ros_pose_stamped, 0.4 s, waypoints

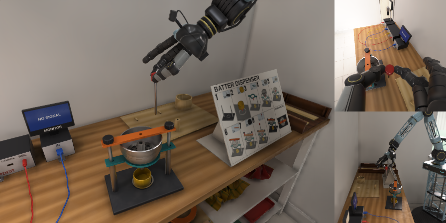R 707 -132 333, 62 40 -67, 53 -84 0, 19, tips 0 -24 175, 30 95 176, 0 18 177, -30 95 176. Camera 465 406 520, 32 -82 -47, -93 -37 2
pose: {position: {x: 0.7069, y: -0.1318, z: 0.3332}, orientation: {x: -0.879, y: -0.255, z: -0.388, w: 0.112}}
gripper: {position: 0.0185}
thumb: {thumb_x: 0.0000, thumb_y: -0.0238, thumb_z: 0.1752}
index: {index_x: 0.0303, index_y: 0.0945, index_z: 0.1764}
middle: {middle_x: 0.0000, middle_y: 0.0180, middle_z: 0.1774}
ring: {ring_x: -0.0303, ring_y: 0.0954, ring_z: 0.1762}

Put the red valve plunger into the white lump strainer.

pose: {position: {x: 0.7061, y: -0.0377, z: 0.3558}, orientation: {x: -0.888, y: -0.227, z: -0.387, w: 0.097}}
gripper: {position: 0.0035}
thumb: {thumb_x: 0.0000, thumb_y: -0.0053, thumb_z: 0.1684}
index: {index_x: 0.0303, index_y: 0.0944, index_z: 0.1765}
middle: {middle_x: 0.0000, middle_y: -0.0099, middle_z: 0.1646}
ring: {ring_x: -0.0303, ring_y: 0.0948, ring_z: 0.1766}
